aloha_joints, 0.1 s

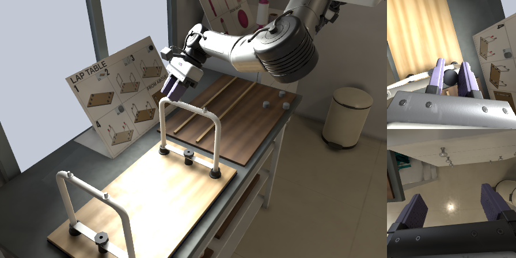R joints -56 41 14 137 -152 55 15, 200 -378 217, 42 6 -91, 14 -99 0, 94. L joints -31 66 1 122 16 -84 -76, 314 544 262, 23 58 -78, 93 -37 0, 25. Torso joints 540. Base. Camera -226 1188 760, 46 -65 -60, -81 -58 1
[-0.533, 1.150, 0.018, 2.131, 0.286, -1.469, -1.318, 0.27, -0.971, 0.709, 0.244, 2.388, -2.652, 0.968, 0.261, 1.00, 0.540, 0.000, 0.000, 0.000]

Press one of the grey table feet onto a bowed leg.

[-0.533, 1.151, 0.021, 2.136, 0.291, -1.475, -1.318, 0.49, -0.972, 0.708, 0.245, 2.387, -2.653, 0.967, 0.260, 1.00, 0.540, 0.000, 0.000, 0.000]
